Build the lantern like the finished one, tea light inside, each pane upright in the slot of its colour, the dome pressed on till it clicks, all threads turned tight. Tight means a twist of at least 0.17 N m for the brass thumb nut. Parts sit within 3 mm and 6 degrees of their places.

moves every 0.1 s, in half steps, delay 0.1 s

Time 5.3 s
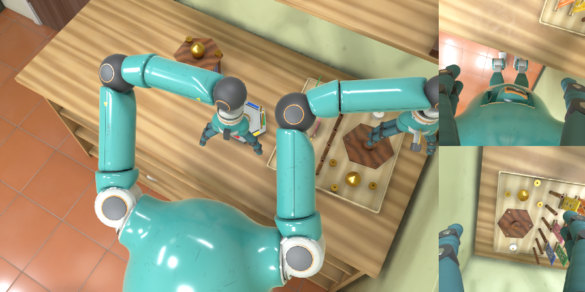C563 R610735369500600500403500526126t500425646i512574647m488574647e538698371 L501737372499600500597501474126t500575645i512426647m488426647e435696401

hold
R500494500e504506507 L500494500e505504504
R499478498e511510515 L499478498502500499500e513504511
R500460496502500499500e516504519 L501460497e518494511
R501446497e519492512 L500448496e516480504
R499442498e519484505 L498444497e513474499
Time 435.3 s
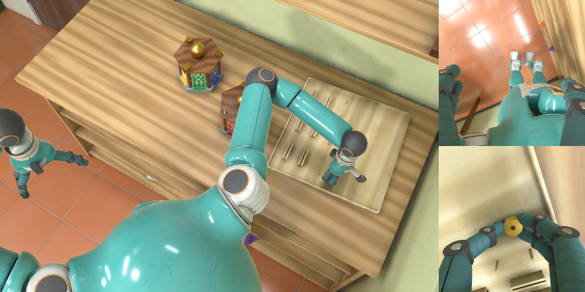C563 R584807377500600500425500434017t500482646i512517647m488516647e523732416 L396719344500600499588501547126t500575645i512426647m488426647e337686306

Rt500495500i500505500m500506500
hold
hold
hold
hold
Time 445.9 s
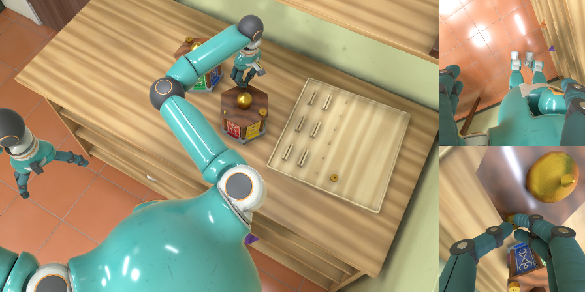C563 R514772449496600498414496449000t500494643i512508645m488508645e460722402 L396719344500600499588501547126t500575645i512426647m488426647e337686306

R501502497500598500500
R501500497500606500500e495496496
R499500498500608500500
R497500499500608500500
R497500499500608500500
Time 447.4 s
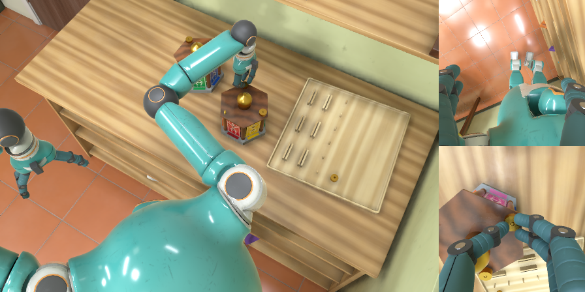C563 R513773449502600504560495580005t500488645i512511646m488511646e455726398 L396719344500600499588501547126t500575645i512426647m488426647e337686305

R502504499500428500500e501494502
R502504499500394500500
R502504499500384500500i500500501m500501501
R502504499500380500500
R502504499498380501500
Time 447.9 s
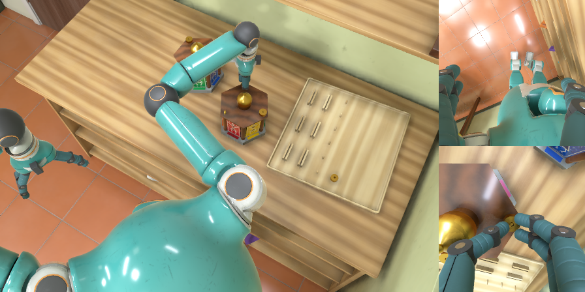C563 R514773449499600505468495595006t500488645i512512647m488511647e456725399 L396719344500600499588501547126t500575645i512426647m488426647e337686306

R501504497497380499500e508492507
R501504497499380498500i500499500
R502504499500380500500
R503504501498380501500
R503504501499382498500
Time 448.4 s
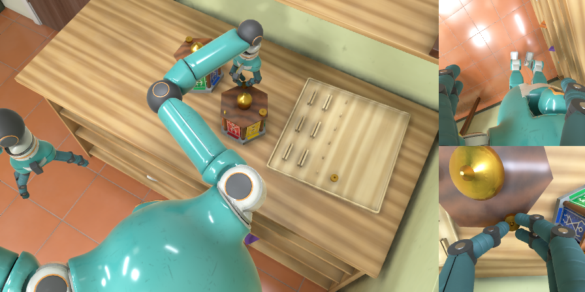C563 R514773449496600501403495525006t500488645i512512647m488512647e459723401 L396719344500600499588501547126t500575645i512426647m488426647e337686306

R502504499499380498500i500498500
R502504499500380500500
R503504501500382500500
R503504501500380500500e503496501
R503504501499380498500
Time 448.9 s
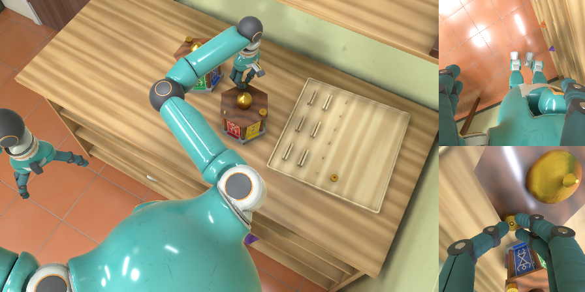C563 R514773449497600497433496426006t500488645i512512647m488512647e460723402 L396719344500600499588501547126t500575645i512426647m488426647e337686306

R502504503500380500500i500498500
R499504503500382500500
R501504502502382499500
R501504502502382499500e492496493
R498504501500380500500
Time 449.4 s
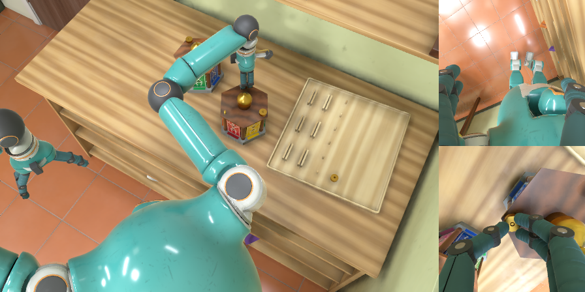C563 R514773449502600496546496411006t500488645i512511647m488512647e458723401 L396719344500600499588501547126t500575645i512426647m488426647e337686305

R498504501500382500500m500499499
R498504501500382500500
R498504501500382500500
R498504501501380502500m500499500e492490493
R499502498501380502500i500500499
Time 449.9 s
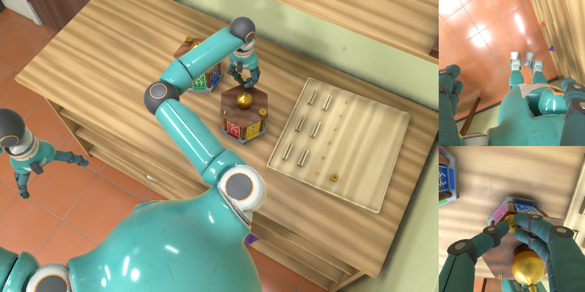C563 R513773449504600500599496489005t500488645i512511647m488510646e456721399 L396719344500600499588501547126t500575645i512426647m488426647e337686306

R499502498500406500500m500501501
R499502498500454500500
R500502500500488500500i500501500
R500502500m500503501
hold
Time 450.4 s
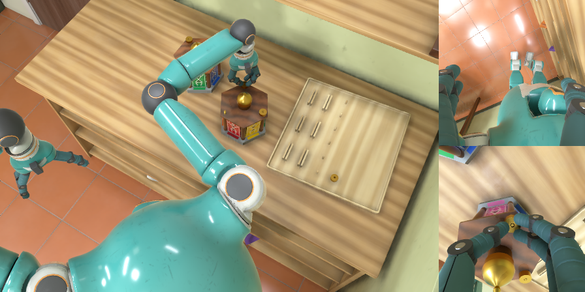C563 R513773449504600502595496531005t500488645i512511646m488509646e455720398 L396719344500600499588501547126t500575645i512426647m488426647e337686306

R500500500m500504502
R500496500
R500496500500526500500
R501498502500572500500
R501500502500604500500m500499499
R502500503500616500500
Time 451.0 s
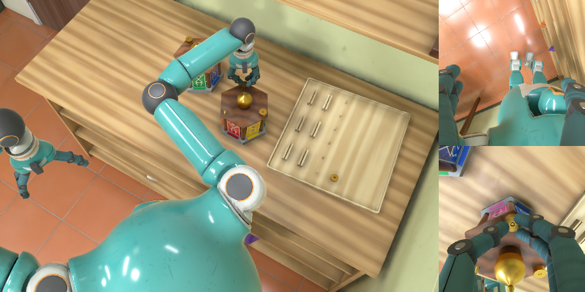C563 R513773449504600499597496475006t500488645i512511646m488512647e456721399 L396719344500600499588501547126t500575645i512426647m488426647e337686306

R504500502500616500500
R503500501500616500500
R503500501500618500500
R502500499500616500500
R502500499500616500500
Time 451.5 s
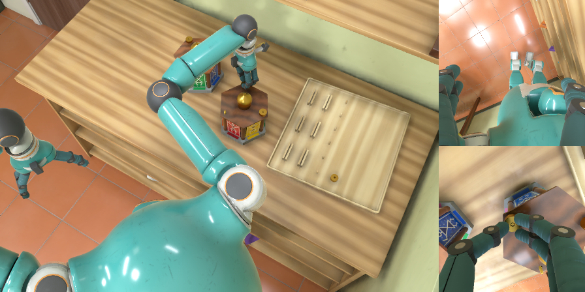C563 R514773449501600496523496403006t500488645i512511646m488511646e458723401 L396719344500600499588501547126t500575645i512426647m488426647e337686306

R502500499500618500500
R502500499500618500500e504494502
R502500499500616500500
R502500499500616500500
R502500499500618500500
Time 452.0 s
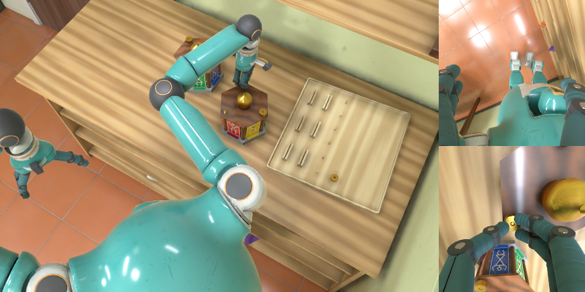C563 R514773449497600497432496427006t500488645i512511646m488511646e460723402 L396719344500600499588501547126t500575645i512426647m488426647e337686306

R501500497500618500500
R501500497500616500500
R499500498500616500500
R499500498500616500500
R499500498500618500500
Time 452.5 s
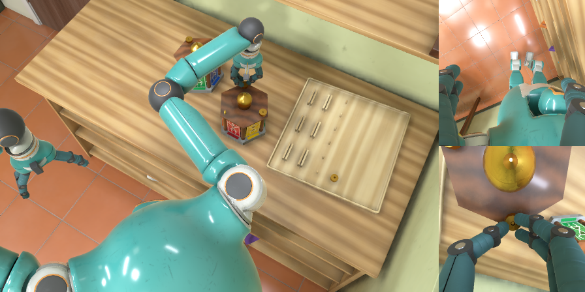C563 R514772449496600501404496527006t500488645i512511646m488511646e459724401 L396719344500600499588501547126t500575645i512426647m488426647e337686306

R497502499500618500500
R497502499500616500500
R497500499500616500500
R497498499500616500500
R497500499500616500500
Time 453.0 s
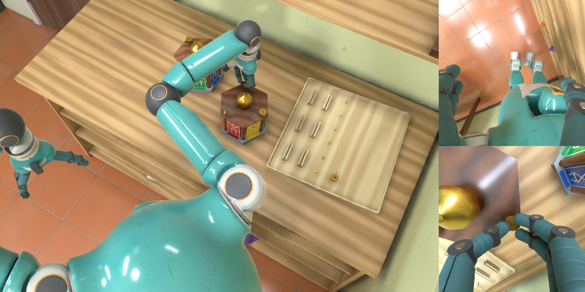C563 R514773448500600504490496599006t500488645i512511646m488511646e456725399 L396719344500600499588501547126t500575645i512426647m488426647e337686306

R498500501500618500500
R498502501500618500500
R498504501500592500500
R498506501500544500500
R500506500501486502500e500494500
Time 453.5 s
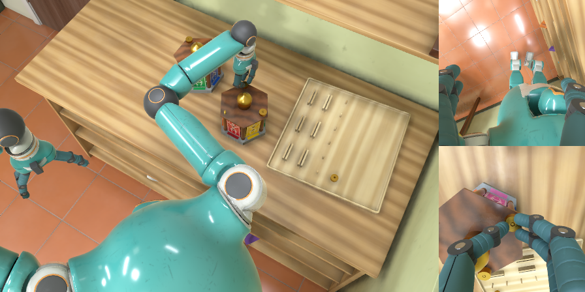C563 R513773449503600504558495581006t500488645i512511646m488511646e455727398 L396719344500600499588501547126t500575645i512426647m488426647e337686306

R502504499501428502500
R502504499500392500500
R500504500500382500500
R502504499498380501500i500500501m500501501
R502504499500380500500
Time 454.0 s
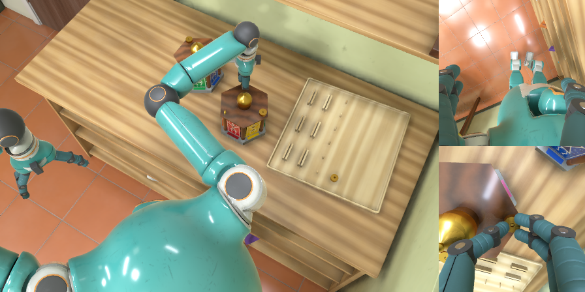C563 R514773448499600504476496597005t500488645i512512647m488510646e456725399 L396719344500600499588501547126t500575645i512426647m488426647e337686306

R503504501500380500500i500499500e508492507
R503502501500380500500
R501502502500380500500m500504502
R501504502500380500500
R501504502500380500500m500504502
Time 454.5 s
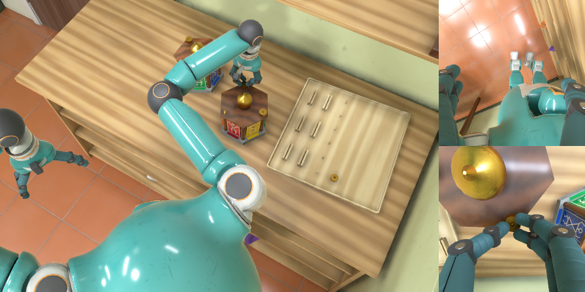C563 R514773449496600502403496523005t500488645i512512647m488509646e459724401 L396719344500600499588501547126t500575645i512426647m488426647e337686306

R501502502500380500500m500505502
R501502502497380499500i500498499
R501504502499380498500m500506503e504496502
R500504500500380500500
R500504500500380500500i500496498
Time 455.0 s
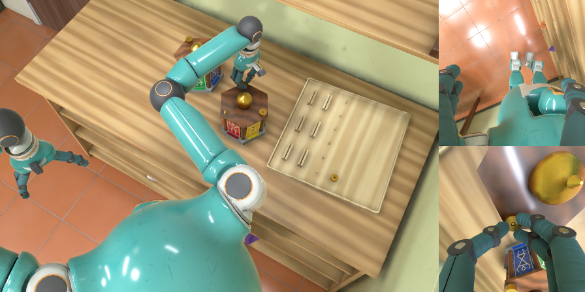C563 R514773449498600497444496417006t500488645i512513647m488509646e460724402 L396719344500600499588501547126t500575645i512426647m488426647e337686306

R500504500500380500500m500507502
R500504500500380500500i500496498
R498504501499380498500i500495498
R498504501499380498500m500508503
R498502501500380500500e492494493
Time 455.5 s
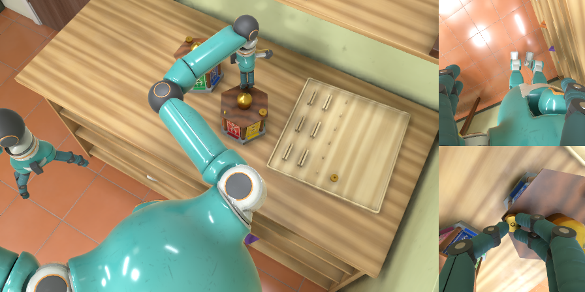C563 R514773449502600496538496407006t500488645i512512647m488510646e458724401 L396719344500600499588501547126t500575645i512426647m488426647e337686306

R500502500500380500500m500508503
R500504500500380500500i500494498m500508503
R499504498500382500500
R499504498500380500500i500496499m500508503
R501504497500382500500i500502501
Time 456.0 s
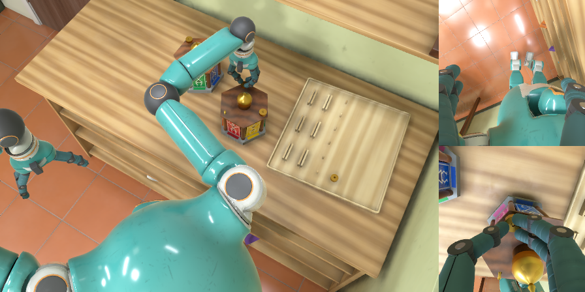C563 R513773449504600500600496491004t500488645i512507645m488511646e456723399 L396719344500600499588501547126t500575645i512426647m488426647e337686306

R502504499500408500500e495490496
R501504502500454500500i500503501
R501504502
hold
hold
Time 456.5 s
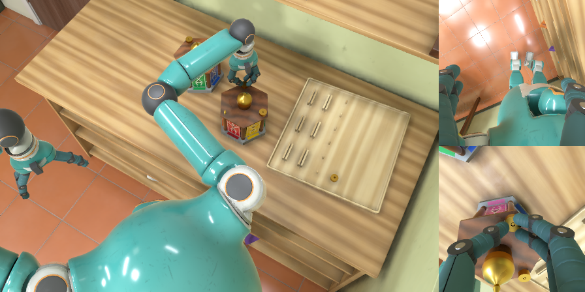C563 R513773449504600501594495533006t500488645i512510646m488511647e455722398 L396719344500600499588501547126t500575645i512426647m488426647e337686306

R501500502
R501498502501508502500
R504498502501548502500
R501500502500592500500m500498499
R501500502500612500500m500494498
R501500502500616500500
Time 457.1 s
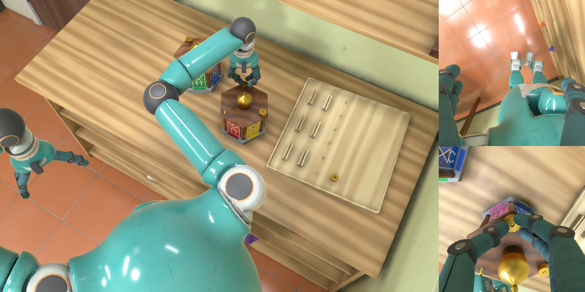C563 R513773449504600499597496477007t500488645i512510646m488515648e456722399 L396719344500600499588501547126t500575645i512426647m488426647e337686306

R501500502500618500500
R503500501500618500500m500498499
R503500501500618500500
R503500501500616500500
R502500499500616500500
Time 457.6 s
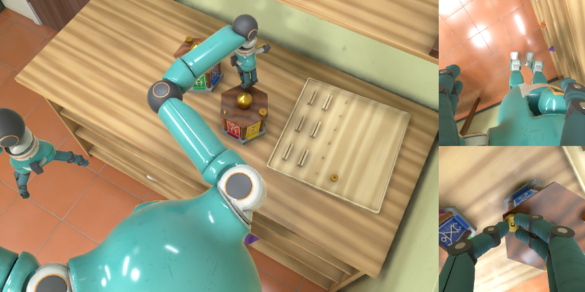C563 R514772449501600496524496403006t500488645i512510646m488511647e459724401 L396719344500600499588501547126t500575645i512426647m488426647e337686306

R502500499500616500500
R502500499500618500500
R502500499500618500500
R501500497500618500500
R501500497500616500500
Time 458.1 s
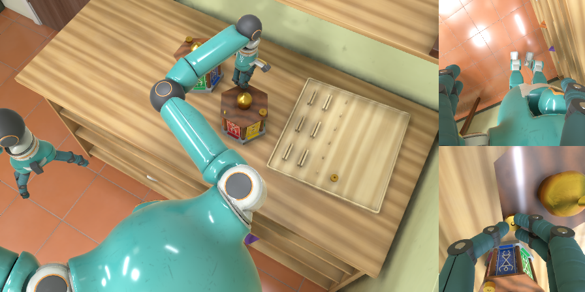C563 R514772449497600498418496443006t500488645i512510646m488511647e460724402 L396719344500600499588501547126t500575645i512426647m488426647e337686306

R501500497500618500500
R501500497500616500500
R499502498500616500500
R499502498500616500500
R497500499500616500500e492494493
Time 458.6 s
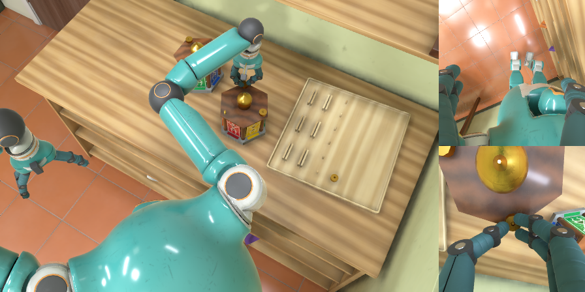C563 R514773449496600502407496536006t500488645i512510646m488511647e459725401 L396719344500600499588501547126t500575645i512426647m488426647e337686306

R497500499500618500500
R497500499500618500500
R497500499500618500500
R497500499500616500500
R498500501500618500500
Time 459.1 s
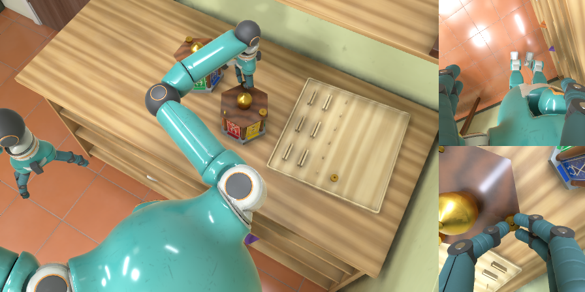C563 R514773448500600504489496599006t500488645i512510646m488511647e456725399 L396719344500600499588501547126t500575645i512426647m488426647e337686306

R498500501500618500500
R498502501500608500500
R498506501500568500500
R500510500500518500500
R502510499500456500500
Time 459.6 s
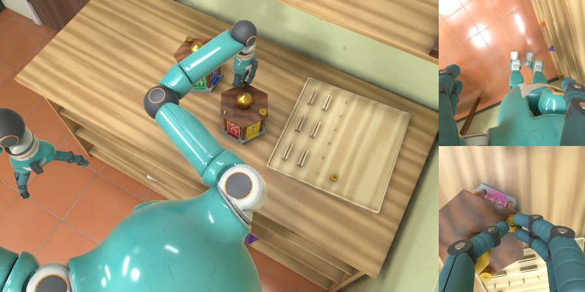C563 R513773449503600504558495581005t500488645i512510646m488511646e455726399 L396719344500600499588501547126t500575645i512426647m488426647e337686306

R502508499500406500500
R502508499498386501500i500501501
R502508499498382501500m500501501e506494506
R502508499498380501500e507492505
R502508499500380500500m500502501
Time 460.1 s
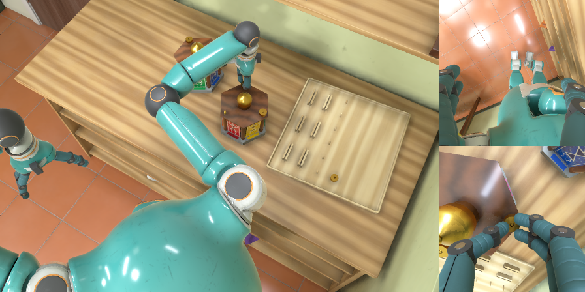C563 R514773449499600504465496594005t500488645i512512647m488510646e457725400 L396719344500600499588501547126t500575645i512426647m488426647e337686306

R502508499500380500500
R503508501498380501500m500503502
R501506502498380501500
R501506502500380500500m500503502
R501508502500380500500m500504502
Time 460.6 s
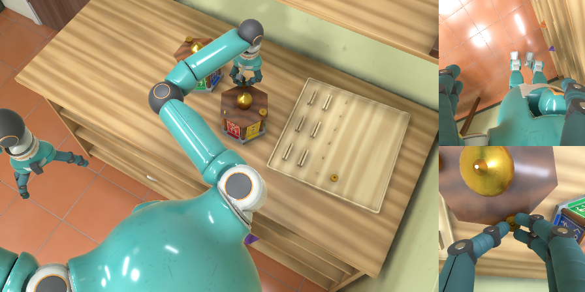C563 R514773449496600501401496512005t500488645i512512647m488509646e459725401 L396719344500600499588501547126t500575645i512426647m488426647e337686305

R501508502497380499500m500505502e506498506
R501508502497380499500t500499501i500499499
R501508502500380500500t500498501m500506503
R501506502500378500500i500498499
R501508502500378500500m500506503
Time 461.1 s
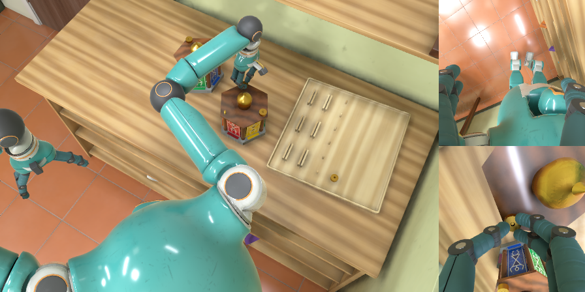C563 R514773449498600497444496417005t500488645i512513647m488509646e460725402 L396719344500600499588501547126t500575645i512426647m488426647e337686306

R500508500500380500500i500497499m500507503
R500508500500380500500
R500508500499380498500i500496499
R500508500499380498500m500508503e492500493
R500508500500382500500
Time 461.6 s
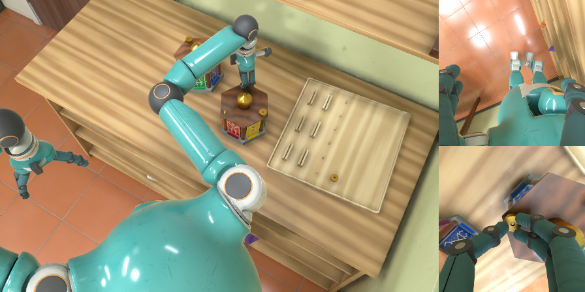C563 R513773449502600496548496412006t500487646i512512647m488509646e458725401 L396719344500600499588501547126t500575645i512426647m488426647e337686306

R500508500500380500500
R500508500500380500500i500496498m500509503
R500508500500380500500i500495498
R500508500500380500500
R500506500500386500500m500510504
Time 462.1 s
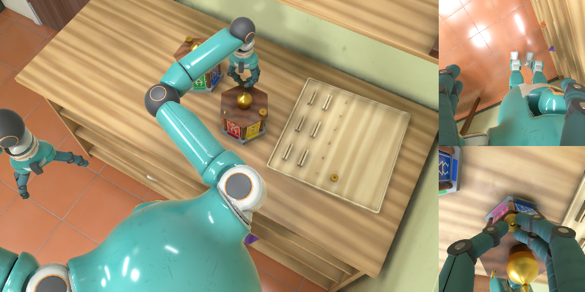C563 R513773449505600500600495502006t500487646i512512647m488509646e456725399 L396719344500600499588501547126t500575645i512426647m488426647e337686306

R501506502501428502500t500501500
R501508502501474502500
Ri500495498m500511504
Ri500495498
R501506502500498500500
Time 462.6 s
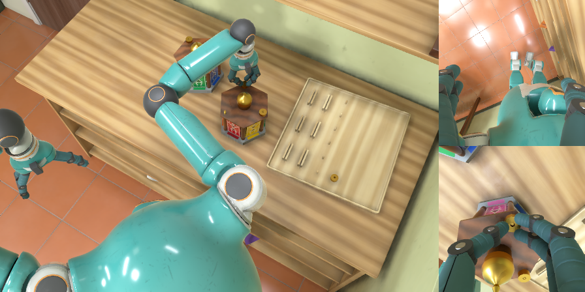C563 R513773449504600502595496532006t500488646i512511647m488510646e456725399 L396719344500600499588501547126t500575645i512426647m488426647e337686306

R501502502m500511504
R501500502500506500500t500500499
R501500502500546500500i500499500
R501500502500590500500i500503501m500501500
R501498502500612500500m500493497
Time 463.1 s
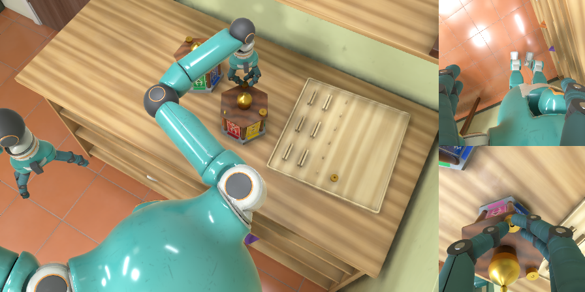C563 R513773449505600500600495500009t500488645i512508646m488520650e456725399 L396719344500600499588501547126t500575645i512426647m488426647e337686306

R501500502500618500500t500500501i500503501m500492497
R503500501500618500500e508494507
R503502501500618500500m500497499
R501500502501618502500
R503500501500618500500
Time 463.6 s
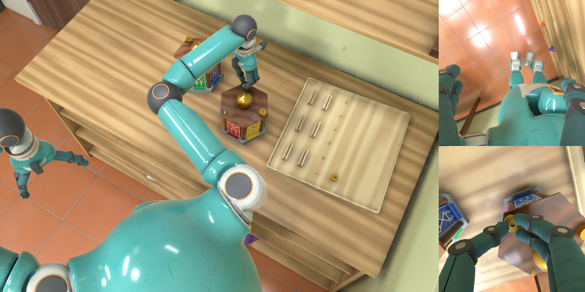C563 R514773449502600496546496411006t500488646i512511646m488512647e458725401 L396719344500600499588501547126t500575645i512426647m488426647e337686306

R502500499500618500500
R502502499500618500500
R502500499500618500500
R502500499500616500500
R501500497500618500500
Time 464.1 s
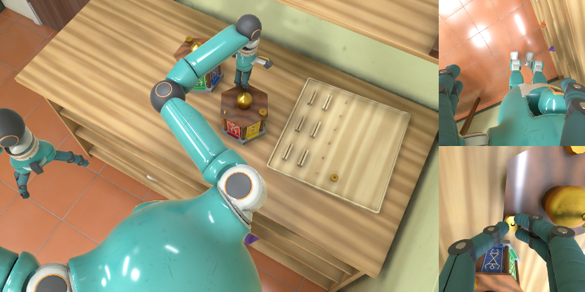C563 R514772449497600497442496419006t500488646i512511646m488512647e460725402 L396719344500600499588501547126t500575645i512426647m488426647e337686306

R501500497500618500500
R501500497500618500500
R501500497498618501500
R499502498498616501500
R499502498500616500500
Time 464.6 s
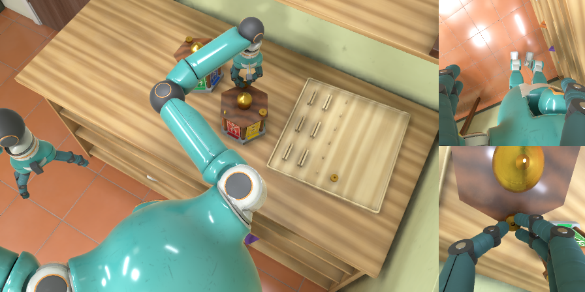C563 R514773449495600501401495515006t500488646i512511646m488512647e459725402 L396719344500600499588501547126t500575645i512426647m488426647e337686306

R499500498500618500500
R497500499500616500500
R497500499500616500500
R497500499500616500500
R497500499500618500500
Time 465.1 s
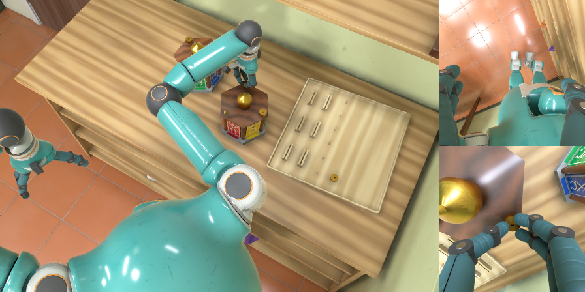C563 R514772448499600504468495595006t500488646i512511646m488512647e457726400 L396719344500600499588501547126t500575645i512426647m488426647e337686306

R498502501498618501500
R498502501498618501500
R498502501500608500500
R498506501500568500500
R500510500500516500500
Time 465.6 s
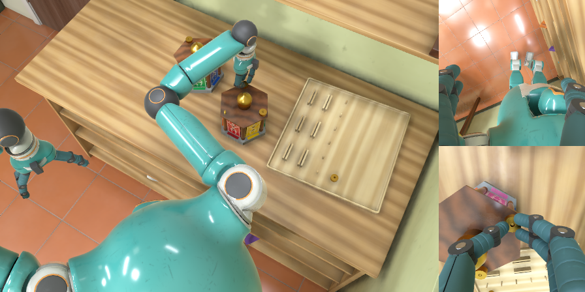C563 R513773449502600504558496582006t500488646i512511646m488512646e456727399 L396719344500600499588501547126t500575645i512426647m488426647e337686306

R502510499500456500500m500499500e500498500
R501510497500408500500e501496502
R503510498498386501500e505498504
R503508498498380501500
R503508498498380501500t500499500m500500501
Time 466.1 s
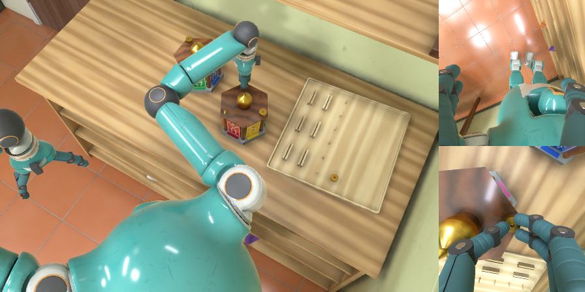C563 R514773449499600505486495599005t500488646i512511646m488511646e456726399 L396719344500600499588501547126t500575645i512426647m488426647e337686306

R503510501500380500500m500500501
R503508501500380500500t500499500
R503508501500380500500
R503508501498380501500
R503508501497380499500t500499500
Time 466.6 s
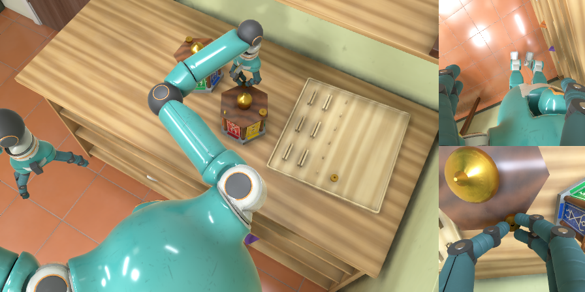C563 R514773449496600502406495533005t500488645i512512647m488510646e459726401 L396719344500600499588501547126t500575645i512426647m488426647e337686306

R503508501499380498500i500499500m500502502e506500503
R500508500500380500500e504490502
R502508499498382501500e501474502
R502508499497380499500i500497499m500505503e500480500
R503508501499380498500m500506503e499492498
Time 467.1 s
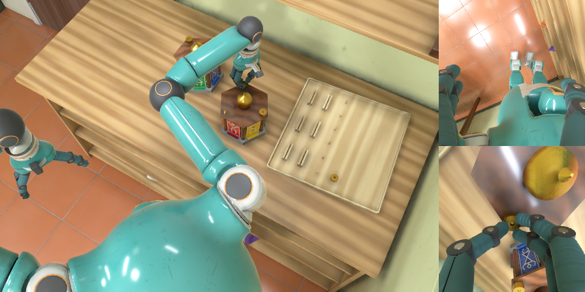C563 R514773449497600497427496431005t500487645i512513647m488508645e460722402 L396719344500600499588501547126t500575645i512426647m488426647e337686306

R503508501500380500500m500507503
R503508501500380500500i500496498m500507503
R501508502499380498500i500495498m500508503
R501508502499380498500
R501508502500380500500m500508503
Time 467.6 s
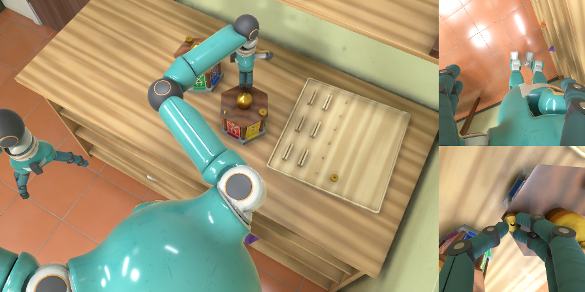C563 R514773449501600496527496404006t500487645i512513647m488509646e459722401 L396719344500600499588501547126t500575645i512426647m488426647e337686306

R500508500500380500500i500495498m500509504
R500508500502380499500i500495498
R500508500500380500500m500509504e491492492
R500508500500380500500t500501501i500495498
R500508500500380500500i500495498m500510504
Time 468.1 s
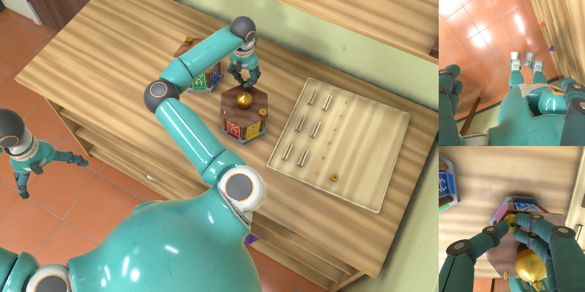C563 R514773449504600499598495480006t500487645i512512647m488509646e456720399 L396719344500600499588501547126t500575645i512426647m488426647e337686305

R500508500500388500500i500495498
R500508500500428500500m500511504
R500508500500472500500i500494498
Rm500511504
hold
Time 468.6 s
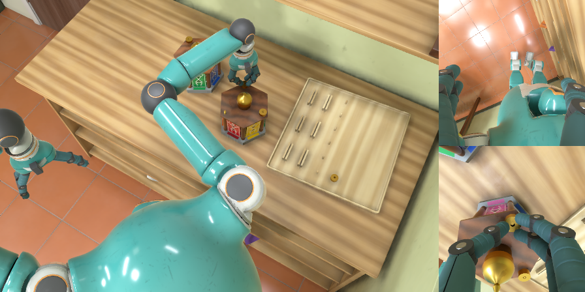C563 R513773449505600501594495533005t500488646i512512647m488510646e455719398 L396719344500600499588501547126t500575645i512426647m488426647e337686305

R501508502i500493497m500512504
R501504502t500500499
R501500502501506502500
R501500502501546502500m500512504
R501500502500590500500i500501500m500506501
R501500502500612500500i500504502m500494498
